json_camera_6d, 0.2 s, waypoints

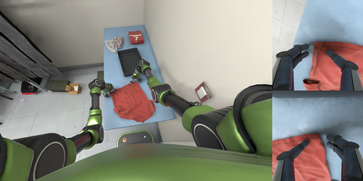R 0 -88 1013, 0 47 88, 93 -31 17, 47, tips 0 -32 146, 12 32 146, -12 31 147. L -240 33 950, 0 47 88, 86 -44 24, 46, tips 0 32 146, 12 -31 146, -12 -31 146. Base. Head -8 62. Camera 1698, 0 -47 -88
{"right": {"position": [0.000, -0.088, 1.013], "rotation": [-0.355, -0.826, 0.437, 0.935, -0.312, 0.169], "gripper": 0.047, "thumb": [0.000, -0.032, 0.146], "index": [0.012, 0.032, 0.146], "middle": [-0.012, 0.031, 0.147]}, "left": {"position": [-0.240, 0.033, 0.950], "rotation": [-0.502, -0.765, 0.404, 0.865, -0.442, 0.238], "gripper": 0.046, "thumb": [0.000, 0.032, 0.146], "index": [0.012, -0.031, 0.146], "middle": [-0.012, -0.031, 0.146]}, "base": [0.000, 0.000, 0.000], "head": [-0.141, 1.083]}

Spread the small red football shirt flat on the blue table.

{"right": {"position": [0.000, -0.085, 1.020], "rotation": [-0.355, -0.826, 0.437, 0.935, -0.312, 0.169], "gripper": 0.046, "thumb": [0.000, -0.032, 0.146], "index": [0.012, 0.031, 0.146], "middle": [-0.012, 0.032, 0.147]}, "left": {"position": [-0.240, 0.035, 0.954], "rotation": [-0.513, -0.758, 0.401, 0.858, -0.452, 0.243], "gripper": 0.047, "thumb": [0.000, 0.033, 0.146], "index": [0.012, -0.032, 0.147], "middle": [-0.012, -0.032, 0.146]}, "base": [0.000, 0.000, -0.001], "head": [-0.144, 1.067]}
